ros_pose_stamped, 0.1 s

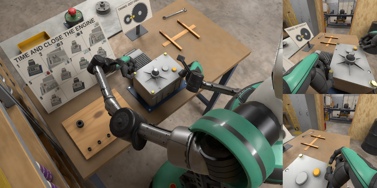R 392 -98 1007, 57 3 -82, 5 -100 0, 2, tips 19 35 107, 19 58 108, 7 45 63, -10 43 56, -22 42 51. L 519 89 1004, -48 -31 -82, -54 84 -1, 2, tips 18 -34 106, 18 -58 108, 7 -45 63, -10 -42 56, -22 -42 51. Base. Camera 5 471 1926, 39 -32 -87, -63 -78 0
right_pose: {position: {x: 0.3921, y: -0.0980, z: 1.0068}, orientation: {x: -0.953, y: -0.025, z: -0.300, w: 0.007}}
right_gripper: {position: 0.0020}
right_thumb: {thumb_x: 0.0187, thumb_y: 0.0345, thumb_z: 0.1066}
right_index: {index_x: 0.0194, index_y: 0.0577, index_z: 0.1085}
right_middle: {middle_x: 0.0067, middle_y: 0.0453, middle_z: 0.0629}
right_ring: {ring_x: -0.0104, ring_y: 0.0426, ring_z: 0.0559}
right_little: {little_x: -0.0218, little_y: 0.0417, little_z: 0.0507}
left_pose: {position: {x: 0.5187, y: 0.0890, z: 1.0044}, orientation: {x: 0.267, y: -0.916, z: 0.088, w: 0.285}}
left_gripper: {position: 0.0019}
left_thumb: {thumb_x: 0.0175, thumb_y: -0.0344, thumb_z: 0.1059}
left_index: {index_x: 0.0183, index_y: -0.0578, index_z: 0.1083}
left_middle: {middle_x: 0.0066, middle_y: -0.0449, middle_z: 0.0628}
left_ring: {ring_x: -0.0104, ring_y: -0.0420, ring_z: 0.0563}
left_little: {little_x: -0.0217, little_y: -0.0416, little_z: 0.0510}
base: {forward: 0.0000, left: 0.0000, turn_left: 0.000}

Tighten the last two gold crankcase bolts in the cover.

right_pose: {position: {x: 0.3928, y: -0.0976, z: 1.0045}, orientation: {x: -0.955, y: -0.006, z: -0.298, w: -0.002}}
right_gripper: {position: 0.0023}
right_thumb: {thumb_x: 0.0187, thumb_y: 0.0335, thumb_z: 0.1066}
right_index: {index_x: 0.0183, index_y: 0.0587, index_z: 0.1085}
right_middle: {middle_x: 0.0068, middle_y: 0.0446, middle_z: 0.0626}
right_ring: {ring_x: -0.0107, ring_y: 0.0429, ring_z: 0.0556}
right_little: {little_x: -0.0211, little_y: 0.0409, little_z: 0.0515}
left_pose: {position: {x: 0.5160, y: 0.0882, z: 1.0031}, orientation: {x: 0.244, y: -0.922, z: 0.075, w: 0.291}}
left_gripper: {position: 0.0022}
left_thumb: {thumb_x: 0.0175, thumb_y: -0.0334, thumb_z: 0.1059}
left_index: {index_x: 0.0183, index_y: -0.0588, index_z: 0.1083}
left_middle: {middle_x: 0.0066, middle_y: -0.0449, middle_z: 0.0627}
left_ring: {ring_x: -0.0106, ring_y: -0.0423, ring_z: 0.0561}
left_little: {little_x: -0.0212, little_y: -0.0416, little_z: 0.0509}
base: {forward: 0.0002, left: 0.0001, turn_left: 0.000}
